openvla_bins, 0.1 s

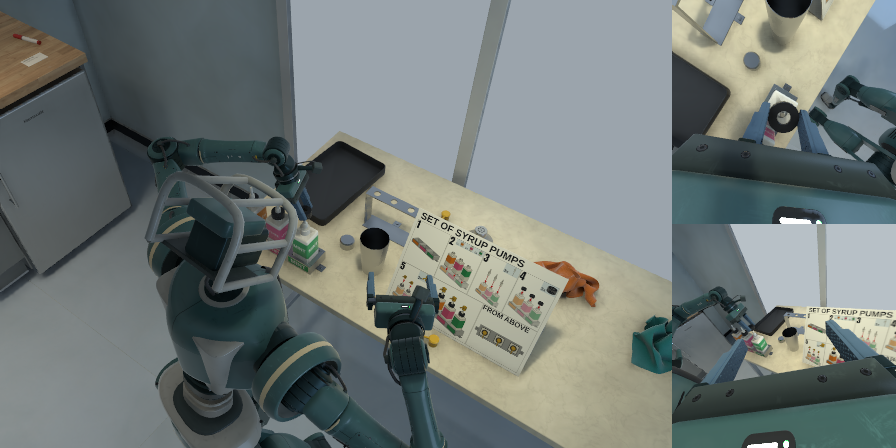R 133 116 1219, 2 -57 82, 100 5 1, 110. L -87 -38 1660, 32 72 62, -30 69 -66, 39. Base. Camera 1420, 1 -67 -74

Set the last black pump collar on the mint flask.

128 128 128 128 128 128 255 128 132 132 128 128 128 76 128 128 128
